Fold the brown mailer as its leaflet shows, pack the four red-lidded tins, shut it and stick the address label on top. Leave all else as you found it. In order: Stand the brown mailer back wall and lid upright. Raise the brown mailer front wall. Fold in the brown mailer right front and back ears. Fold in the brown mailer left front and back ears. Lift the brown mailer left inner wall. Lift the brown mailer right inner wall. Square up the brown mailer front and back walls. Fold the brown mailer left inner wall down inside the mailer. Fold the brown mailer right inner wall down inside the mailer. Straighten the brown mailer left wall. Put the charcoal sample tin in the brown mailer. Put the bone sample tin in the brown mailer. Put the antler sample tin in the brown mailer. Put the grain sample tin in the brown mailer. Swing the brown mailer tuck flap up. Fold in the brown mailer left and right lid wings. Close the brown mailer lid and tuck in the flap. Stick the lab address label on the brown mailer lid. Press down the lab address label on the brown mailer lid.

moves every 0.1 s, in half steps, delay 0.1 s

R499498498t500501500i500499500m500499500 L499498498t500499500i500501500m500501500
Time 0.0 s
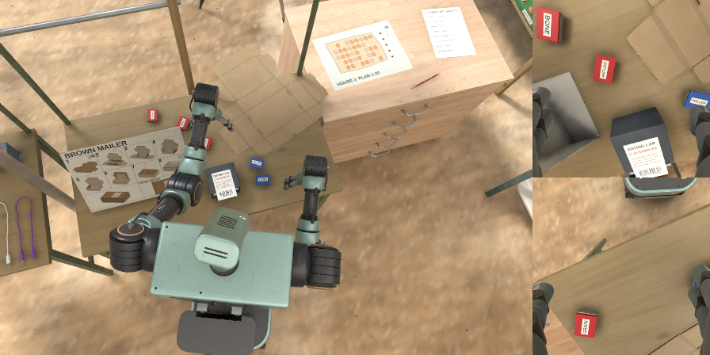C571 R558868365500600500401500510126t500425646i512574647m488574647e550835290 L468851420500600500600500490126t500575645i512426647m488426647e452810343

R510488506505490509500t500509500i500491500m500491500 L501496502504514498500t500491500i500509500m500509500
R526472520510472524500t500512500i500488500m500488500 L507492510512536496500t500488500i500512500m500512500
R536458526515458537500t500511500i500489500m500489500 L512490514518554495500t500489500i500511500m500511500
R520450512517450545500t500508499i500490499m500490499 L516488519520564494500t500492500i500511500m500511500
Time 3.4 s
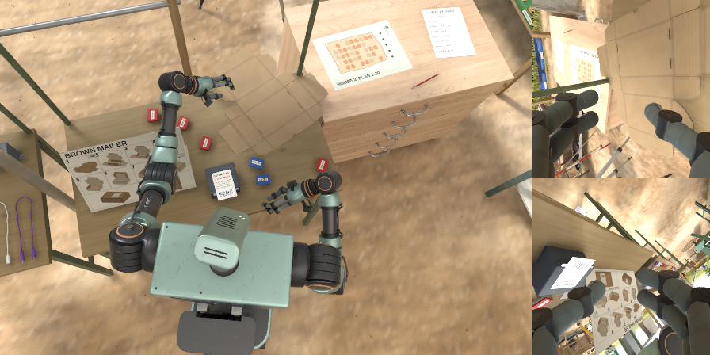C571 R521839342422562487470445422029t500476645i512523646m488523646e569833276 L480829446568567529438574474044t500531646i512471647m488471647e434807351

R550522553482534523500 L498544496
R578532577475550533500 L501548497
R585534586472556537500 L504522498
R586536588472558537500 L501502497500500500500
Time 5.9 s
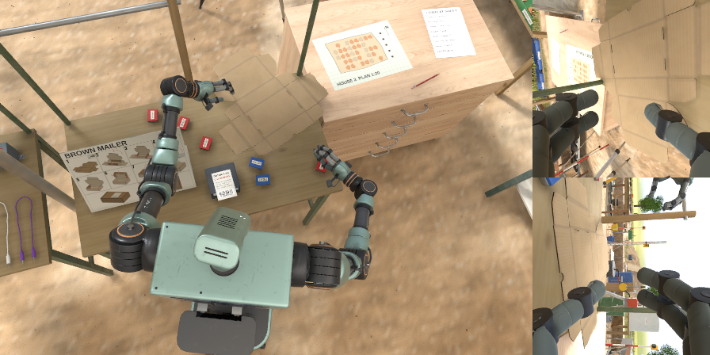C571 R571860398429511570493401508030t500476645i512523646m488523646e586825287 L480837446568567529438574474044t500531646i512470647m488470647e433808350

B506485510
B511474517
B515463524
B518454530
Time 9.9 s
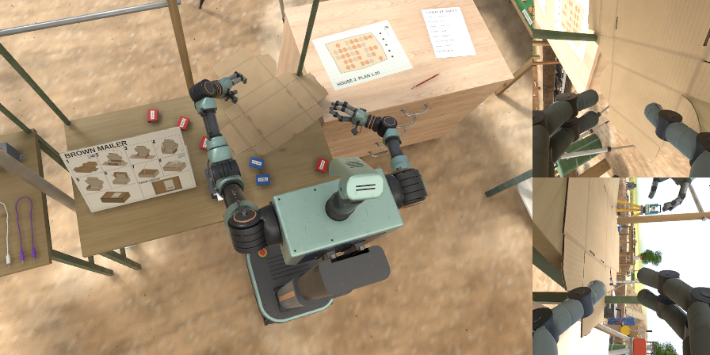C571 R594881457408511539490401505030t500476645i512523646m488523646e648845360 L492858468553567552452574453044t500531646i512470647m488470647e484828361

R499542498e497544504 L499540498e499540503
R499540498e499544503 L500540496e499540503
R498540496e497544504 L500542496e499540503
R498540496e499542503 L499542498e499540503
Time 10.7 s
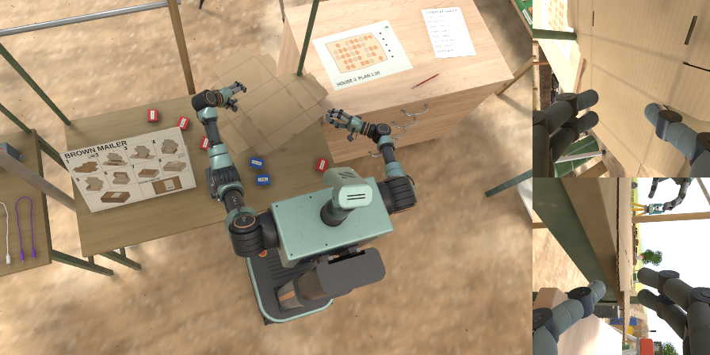C571 R594898457408511539490401505030t500476645i512523646m488523646e649863359 L492874468553567552452574453044t500531646i512470647m488470647e484845362

L500498496
hold
hold
R488500506
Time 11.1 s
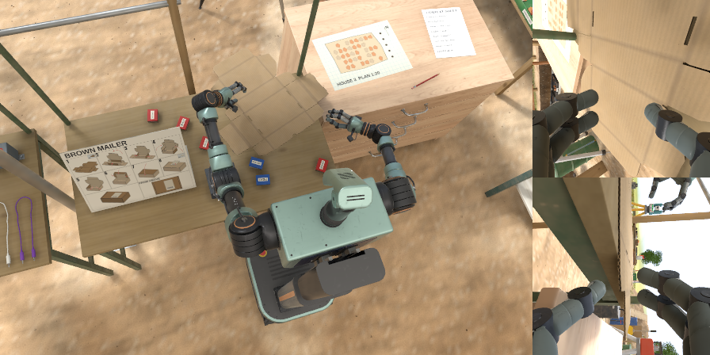C571 R594898457408511539490401505030t500476645i512523646m488523646e649863359 L492874468553567552452574453044t500531646i512470647m488470647e484845361

R475502513
R466502518
R465504518
R466504518
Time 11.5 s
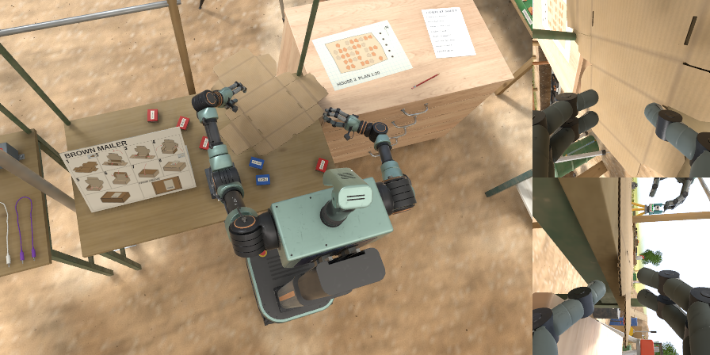C571 R589898460408511539490401505030t500476645i512523646m488523646e644864363 L492874468553567552452574453044t500531646i512470647m488470647e484845361

R470502516
R482500509
R492500502
hold
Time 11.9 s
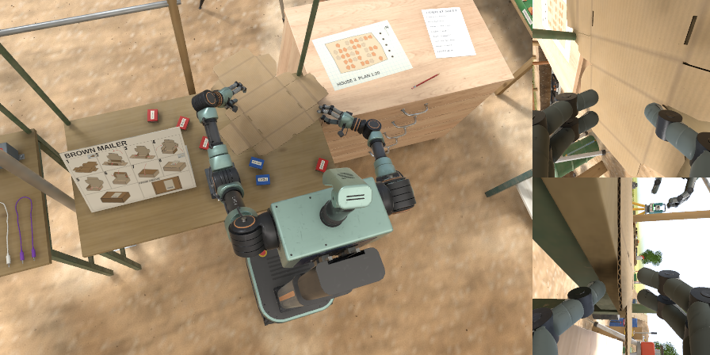C571 R584899463408511539490401505030t500476645i512523646m488523646e640864365 L492874468553567552452574453044t500531646i512470647m488470647e484845361

hold
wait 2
R501496497
hold
R502498499
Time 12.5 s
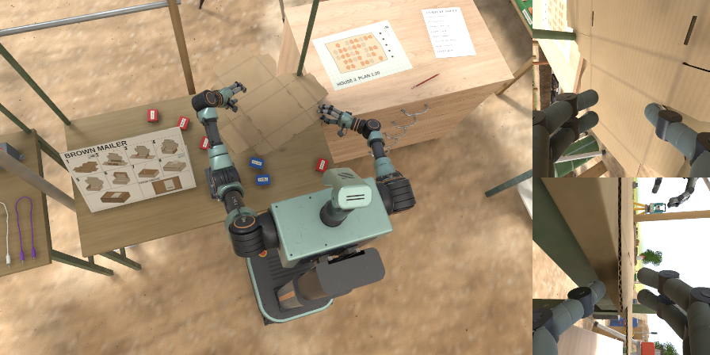C571 R584899463408511539490401505030t500476645i512523646m488523646e640864365 L492874468553567552452574453044t500531646i512470647m488470647e484845361

hold
R501498497
hold
Rt500504500i500496500m500496500
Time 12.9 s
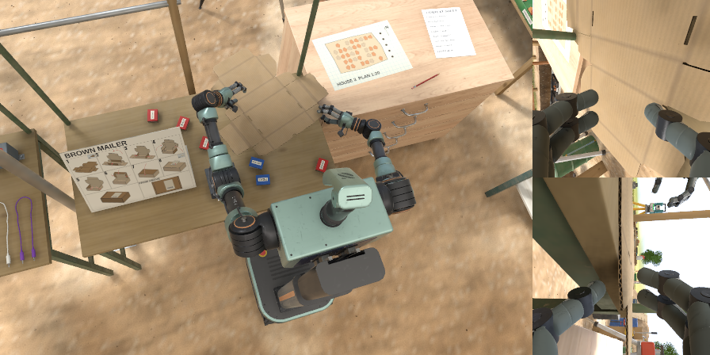C571 R584899463408511539490401505030t500476645i512523646m488523646e640864366 L492874468553567552452574453044t500531646i512470647m488470647e484845361

hold
Rt500504500i500496500m500496500
Rt500504500i500496500m500496500
Rt500504500i500496500m500496500
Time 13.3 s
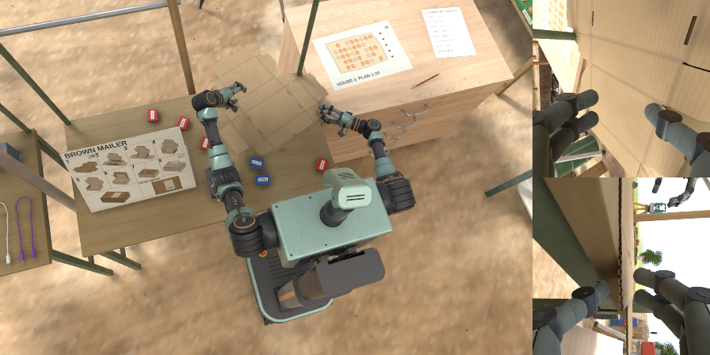C571 R584899463408511539490401505021t500481645i512519646m488519646e640864365 L492874468553567552452574453044t500531646i512470647m488470647e484845361

Rt500504500i500496500m500496500
Rt500504500i500496500m500496500
Rt500504500i500496500m500496500
Rt500504500i500496500m500496500
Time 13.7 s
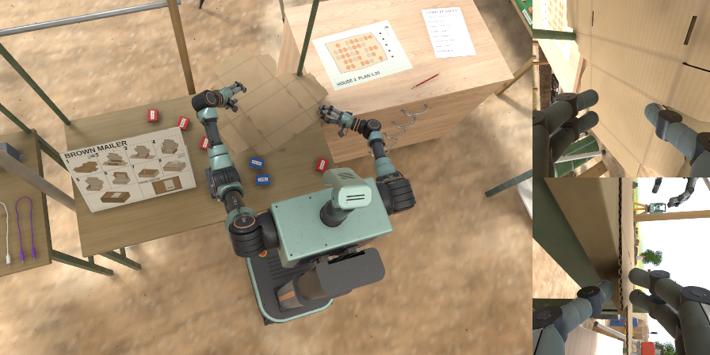C571 R584899463408511539490401505011t500486645i512514646m488514646e640864365 L492874468553567552452574453044t500531646i512470647m488470647e484845361

Rt500504500i500496500m500496500
Rt500504500i500496500m500496500
Rt500504500i500496500m500496500
Rt500504500i500496500m500498500
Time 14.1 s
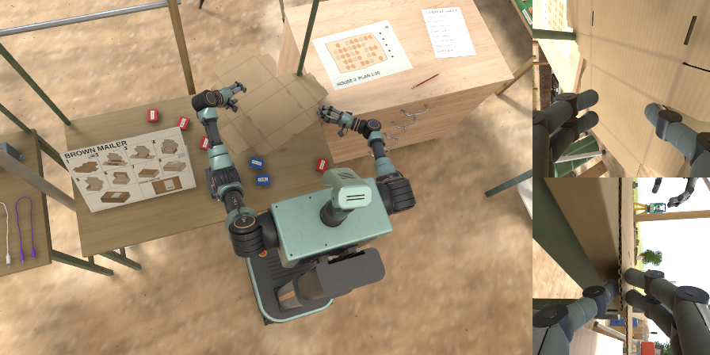C571 R584899463408511539490401505003t500490645i512511646m488511647e640864365 L492874468553567552452574453044t500531646i512470647m488470647e484845361

R499498498t500504500i500501500m500501500
Rt500503499i500497499m500497499
Rt500509495i500491496m500490496
Rt500515491i500485493m500485493
Rt500516491i500485493m500485493
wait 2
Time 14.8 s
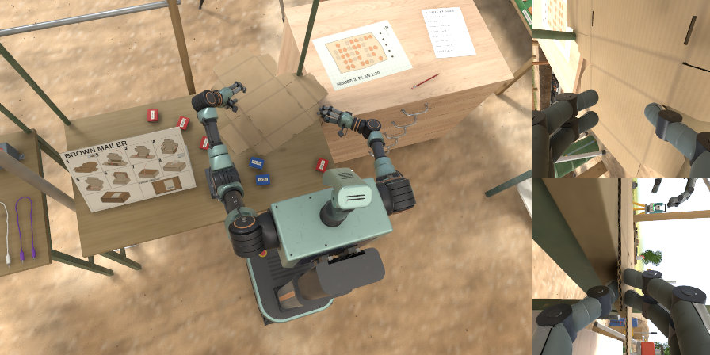C571 R584899463408511539490401505000t500494644i512508646m488509646e640864366 L492874468553567552452574453044t500531646i512470647m488470647e484845361

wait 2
R503498494500502500500
R509498486
R512498480502504499500
R513498477
R513498477500502500500
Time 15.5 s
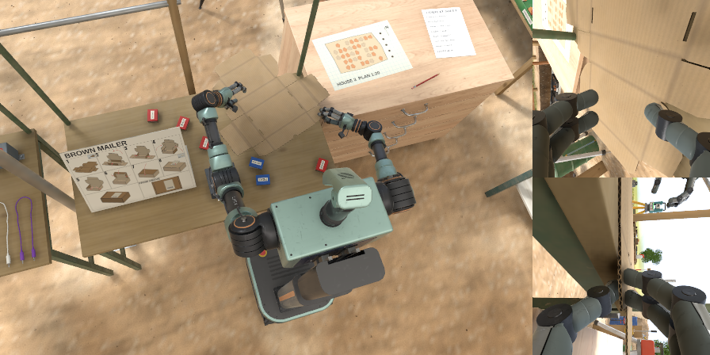C571 R586899461409511540490401504000t500494644i512508646m488508646e642865363 L492874468553567552452574453044t500531646i512470647m488470647e484845361

R513498477500502500500
R514498479500504500500
R514498479500504500500
R515498481500504500500
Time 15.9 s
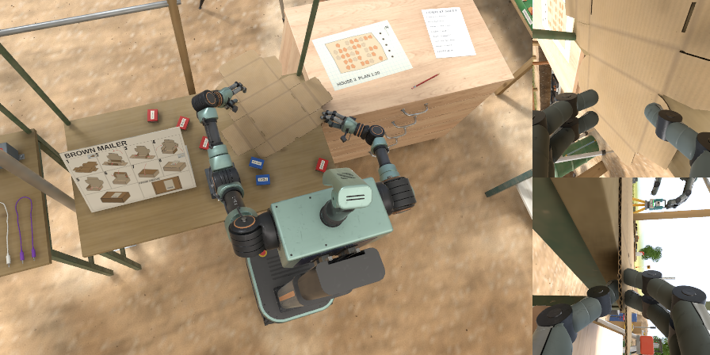C571 R589899457410511542490401505000t500494644i512508646m488508646e647865356 L492874468553567552452574453044t500531646i512470647m488470647e484845361

R516498483500504500500
R518498486
R519498488500502500500
R520498490
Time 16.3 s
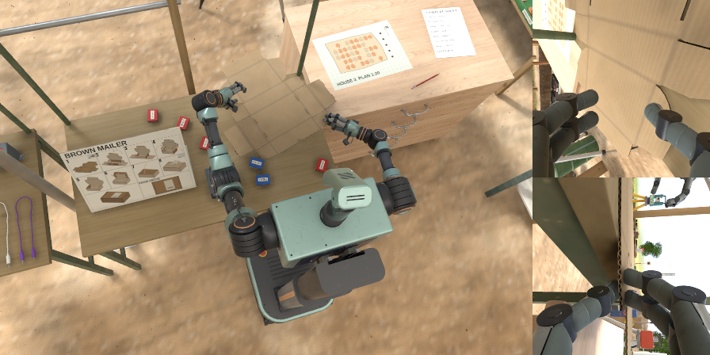C571 R592899454411511544490401505000t500494644i512508646m488508646e649865353 L492874468553567552452574453044t500531646i512470647m488470647e484845361

R520498490500502500500
R516498492
hold
hold
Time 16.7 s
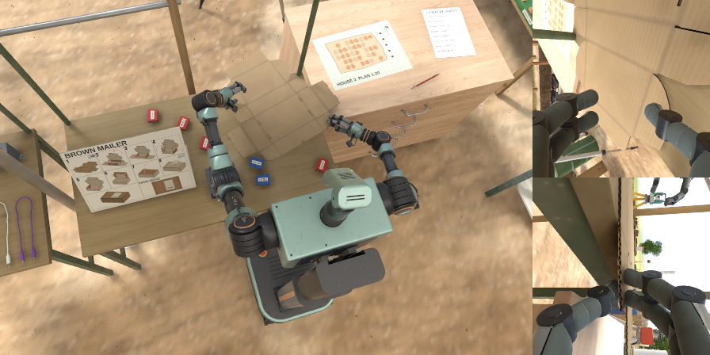C571 R595899452412511545490401505000t500494644i512508646m488508646e652864352 L492874468553567552452574453044t500531646i512470647m488470647e484845361

hold
R499480498495500498500 L496516502
R497462499487500498500 L494534505
R498452501484500495500 L494542505
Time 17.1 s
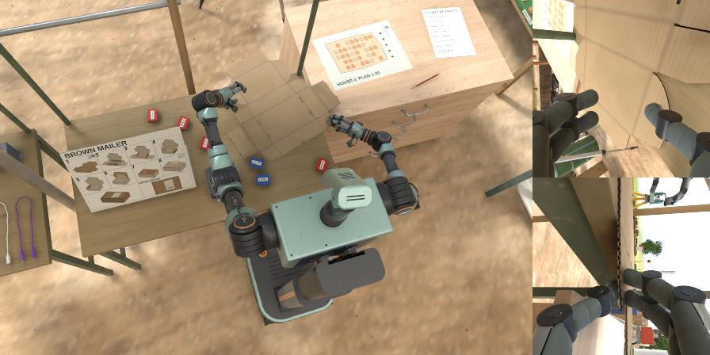C571 R596898452412512545490401506000t500494644i512508646m488508646e653863351 L492875468553567552452574453044t500531646i512470647m488470647e484845362

R499452503484500495500 L494538505
R499454503484500495500 L496536502
R497456504482500496500 L498532501
R497454506482500496500 L498532501
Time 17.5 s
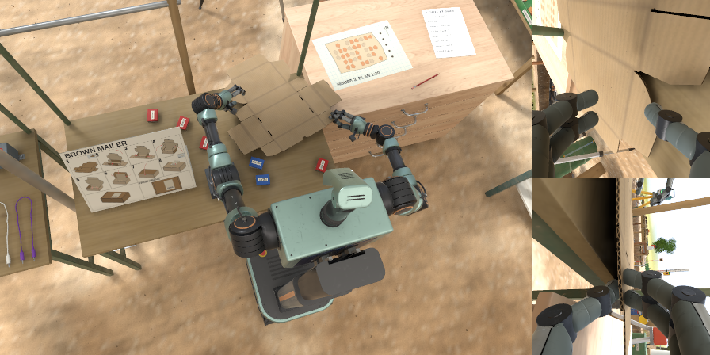C571 R595890453412520544487402518000t500494644i512508646m488508646e659860351 L491884470553567552452574453044t500531646i512470647m488470647e483843363

R497454508482500496500 L498528501
R497456508484500495500 L499516498
R497458508484500495500
R497472504
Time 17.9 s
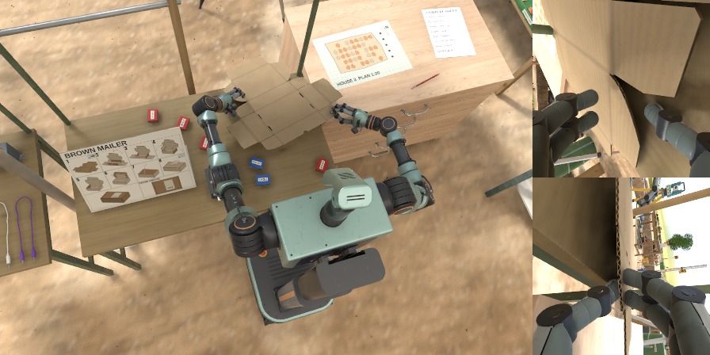C571 R595880455413529540483406531000t500494644i512508646m488508646e664855355 L491890471553567552452574453044t500531646i512470647m488470647e483842364

hold
R499496498
hold
L501498497
L512498501504506500500
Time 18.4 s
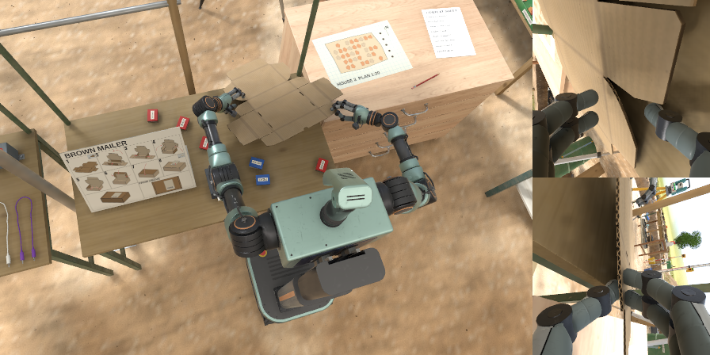C571 R595878456413531539483407534000t500494644i512508646m488508646e665855355 L491890470553567552452574453044t500531646i512470647m488470647e483842364

L523500506508510498500
L531500507512514498500
L530498505512514498500
L529498503512512498500
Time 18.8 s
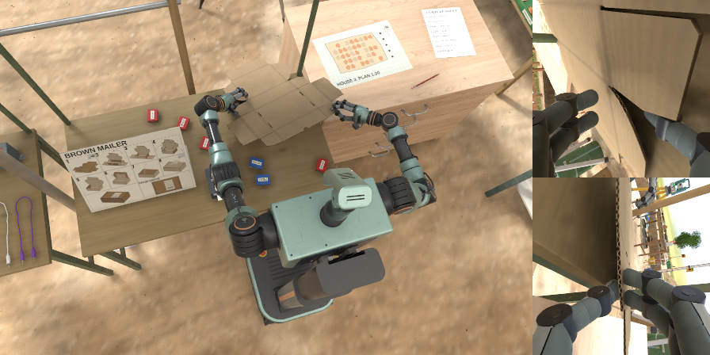C571 R595878456413530539483407534000t500494644i512508646m488508646e664855355 L496890472557563552450577461043t500531645i512470647m488470647e484840366

R498498496499500498500 L527498500512510496500
L529498499513508495500
R500500496500500500500 L526498498512508496500
R501516493508500503500 L514498497508506498500
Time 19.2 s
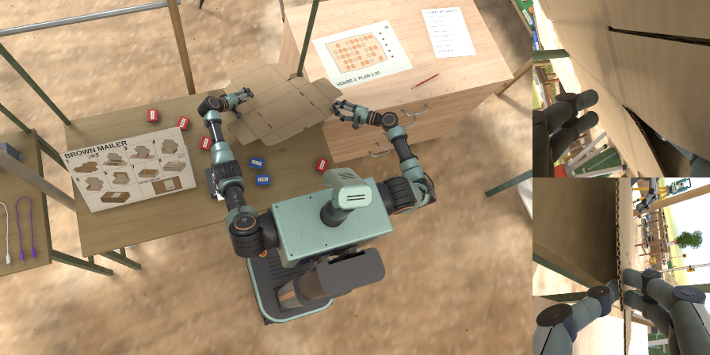C571 R595878456413531539482408534000t500494644i512508646m488508646e664855355 L501890473562558553449581470044t500531645i512470647m488470647e485840366

R502536487516500505500
R502548486519500506500 L500498496
R502548487521500505500
R502548487521500505500
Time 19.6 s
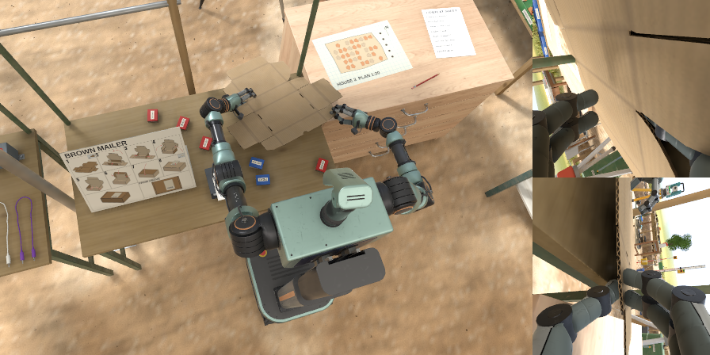C571 R595885454413524542486404524000t500494644i512508646m488508646e661859352 L503890473564556553449582474043t500531645i512470647m488470647e486840366

R501550488521500505500
R500550491521500505500
R502544495518500504500
R500528496511500503500
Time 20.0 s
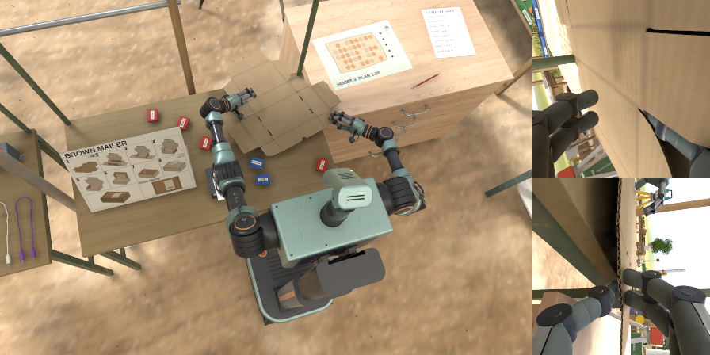C571 R595896452412514545490401510000t500494644i512508646m488508646e654863351 L503890473564556553449582474043t500531645i512470647m488470647e486840366

hold
R499498498502500499500
hold
hold
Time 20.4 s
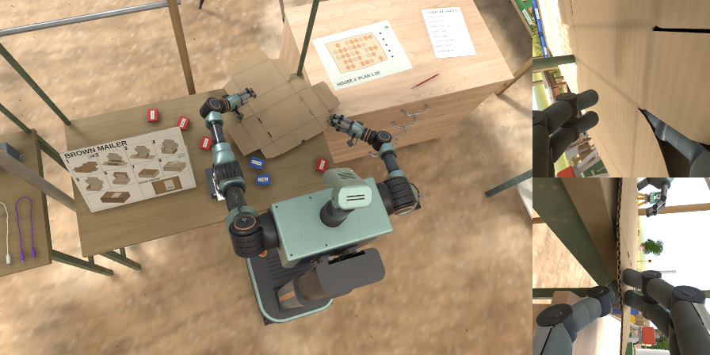C571 R596898452412511545491401507000t500493644i512508646m488508646e653863351 L503890473564556553449582474043t500531645i512470647m488470647e486840366

Lt500502500
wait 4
Rt500508496i500493497m500493497
Rt500499500i500499500m500499500
Rt500499500i500502500m500502500
Rt500498500i500503500m500503500 Lt500502501
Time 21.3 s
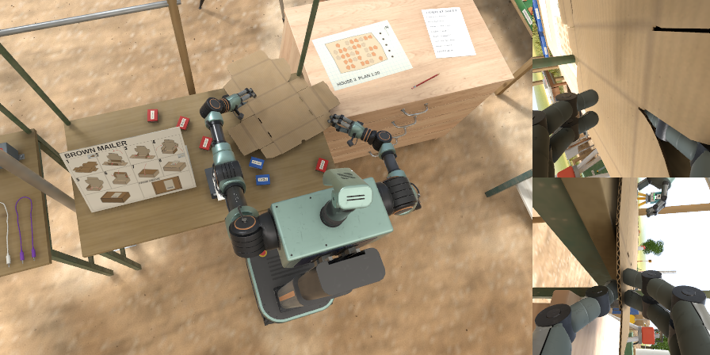C571 R596898452412512545490401506000t500491645i512508646m488509646e653863351 L503890473564556553449582474043t500531645i512470647m488470647e486840366

Rt500497500i500504500m500504500
Rt500491500i500508500m500508500
Rt500483500i500516500m500516500
Rt500477500i500523500m500523500
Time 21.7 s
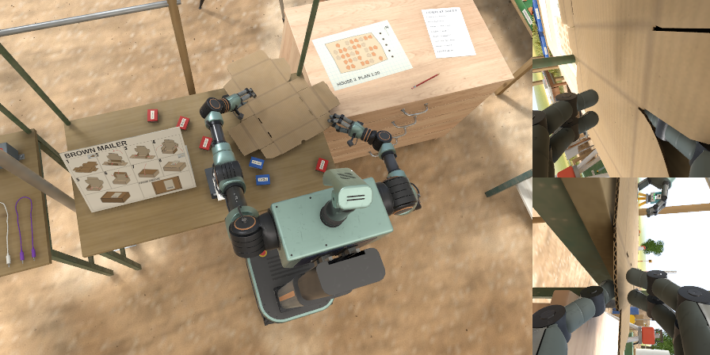C571 R596898452412512545490401507012t500485645i512515646m488515646e653863351 L503890473564556553449582474043t500531646i512470647m488470647e486840366

Rt500473500i500527500m500527500
Rt500476500i500524500m500523500
Rm500515500
hold
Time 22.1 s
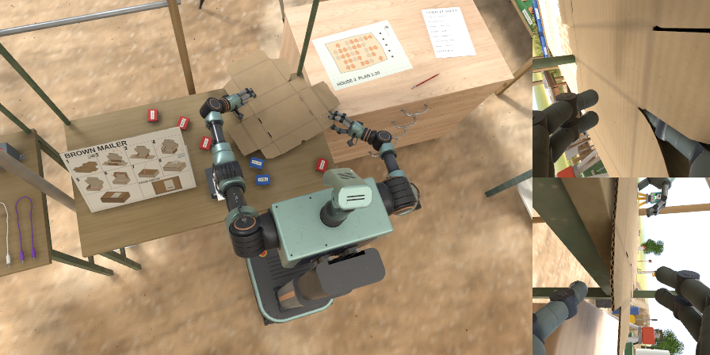C571 R596898452412512545490401507070t500456645i512543647m488543647e653863351 L503890473564556553449582474043t500531646i512470647m488470647e486840366

hold
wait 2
Lt500503500
R506498495
R517496489
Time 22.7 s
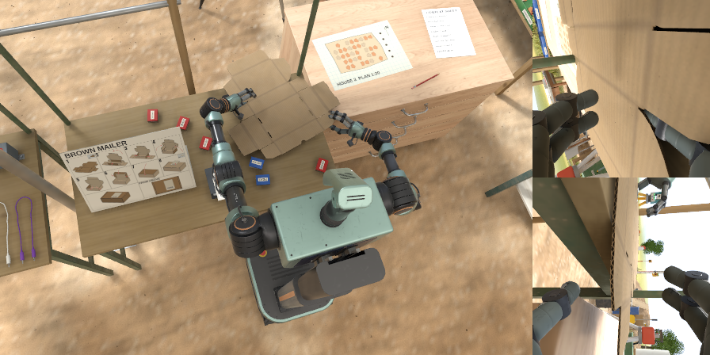C571 R596898452412512545490401507079t500451645i512548646m488548647e653863351 L503890473564556553449582474043t500531646i512470647m488470647e486840366

R526494484
R531492482
R535488480
R540480477 L500498496
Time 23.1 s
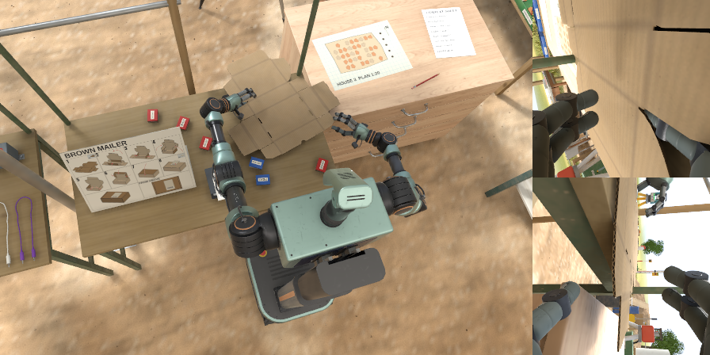C571 R601897449412512545490401507079t500451645i512548646m488548647e657861349 L503890473564556553449582474044t500531645i512470647m488470647e486840366

R535462480
R524438485
R498426492491502500500
R470430495476504501500
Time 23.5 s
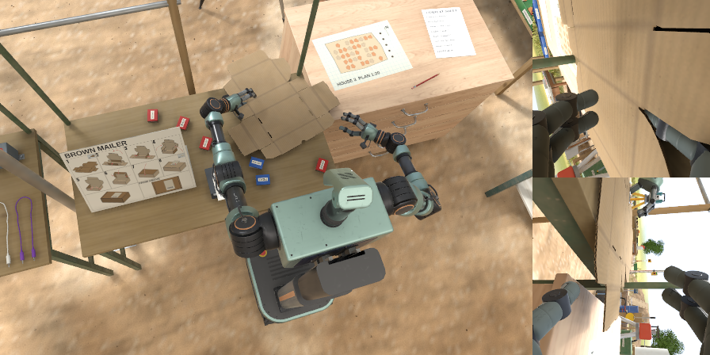C571 R607887446412513545490401509079t500451645i512548646m488548646e670853345 L503890473564556553449582474044t500531645i512470647m488470647e486841366

R448450495461506502500
R435472496452508503500
R429486498449508502500
R428490499449508502500
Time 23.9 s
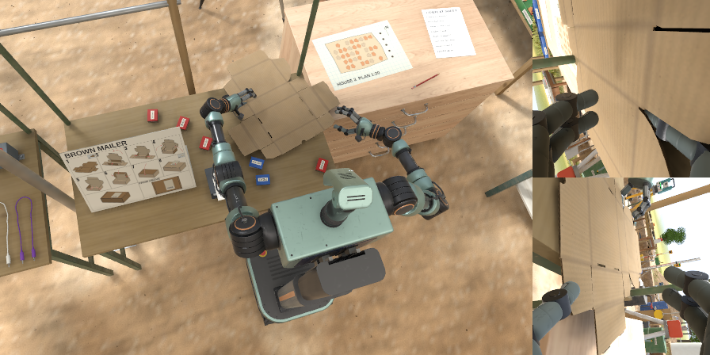C571 R597880446414524544492407535079t500451645i512548646m488548646e672851345 L503890472564556553449582474044t500531645i512470647m488470647e486840366

R426490500446508501500
R426492500444510500500
R420492501437510501500
R408492501428512501500
